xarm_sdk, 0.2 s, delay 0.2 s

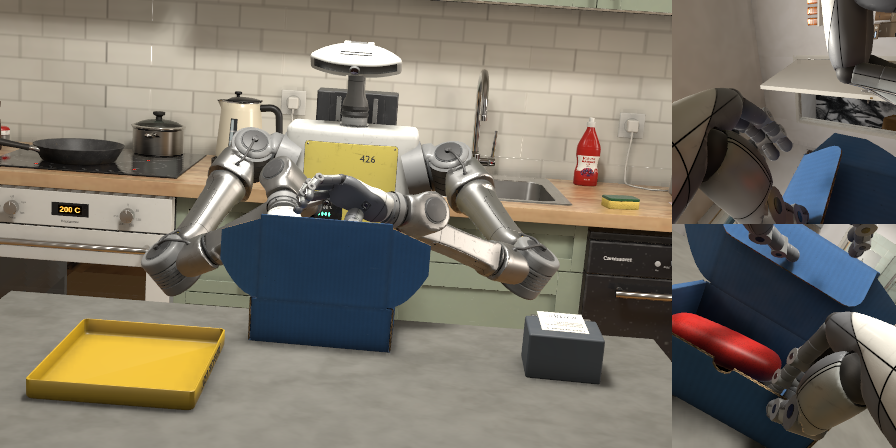R 669 -67 74, 30 15 -94, 95 1 31, 0, tips 17 41 133, 25 56 136, 7 57 134, -11 55 132. L 764 -26 207, 83 -49 -28, 21 73 -65, 56, tips 13 -15 134, 25 -87 136, 6 -87 135, -11 -87 131. Base. Camera 2516 91 559, -98 -5 -20, -6 100 6
right.set_servo_cartesian([669.3, -67.1, 74.3, 161.9, -7.8, 93.2])
right.set_gripper_position(0)
right.move_thumb(17.1, 41.3, 133.5)
right.move_index(24.8, 56.3, 135.7)
right.move_middle(6.9, 56.7, 133.5)
right.move_ring(-11.3, 55.1, 131.7)
left.set_servo_cartesian([764.0, -26.3, 207.0, -113.5, 45.3, -137.7])
left.set_gripper_position(455)
left.move_thumb(12.7, -15.1, 134.5)
left.move_index(24.7, -86.9, 135.5)
left.move_middle(6.3, -86.8, 135.4)
left.move_ring(-11.2, -87.2, 131.3)
base.move(0.0, 0.0, 0.0)

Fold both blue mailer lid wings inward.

right.set_servo_cartesian([669.1, -67.5, 74.2, 161.9, -7.7, 93.2])
right.move_thumb(17.1, 52.4, 129.6)
right.move_index(22.9, 47.2, 132.2)
right.move_middle(6.5, 55.5, 133.0)
right.move_ring(-10.8, 51.8, 130.1)
left.set_servo_cartesian([766.2, -25.9, 204.4, -116.0, 44.8, -139.5])
left.set_gripper_position(495)
left.move_thumb(11.7, -10.2, 134.6)
left.move_index(24.7, -87.4, 135.6)
left.move_middle(6.3, -87.4, 135.3)
left.move_ring(-11.2, -87.7, 131.2)
base.move(0.1, -0.2, 0.0)
